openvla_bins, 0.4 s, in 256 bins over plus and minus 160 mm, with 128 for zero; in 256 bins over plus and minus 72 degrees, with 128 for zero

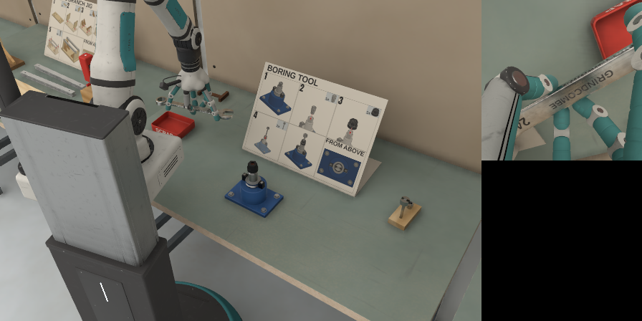R -147 -175 1611, 5 76 65, 38 -62 69, 23, tips 0 -20 146, 89 -29 145, 11 16 146, -11 16 147, -89 -30 145. Base. Camera 1864, -5 -76 -64

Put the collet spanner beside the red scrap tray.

125 137 111 128 128 127 13 128 128 128 128 128 128 128 128 128 128 128 128 128 128 128 128 128 128
